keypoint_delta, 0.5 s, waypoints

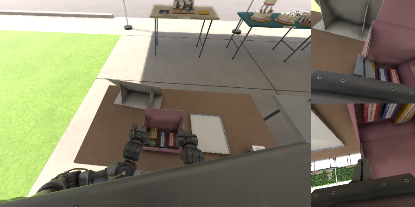R 166 668 278, 0 55 83, -100 1 -1, 2. L -75 667 299, 15 55 82, 98 1 -18, 2. Base. Head -10 54. Camera 1615, 0 81 59, 100 0 0

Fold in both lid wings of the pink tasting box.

R480603447519381537528381541 L512603444478382546486382540 B500500500 E501500
